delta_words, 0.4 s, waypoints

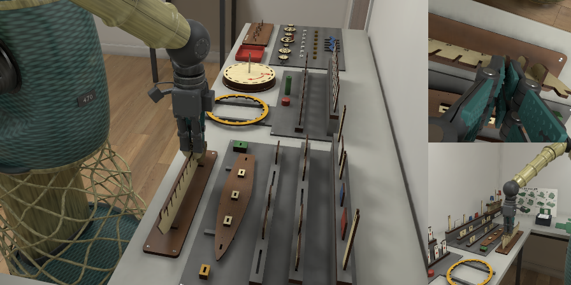R -54 498 733, -1 100 1, 23 0 97, 4. Base. Camera 591, -1 56 83, 100 1 0

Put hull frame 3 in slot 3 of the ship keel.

R down 22 near 1 tipaway 0 close 4 B500500500
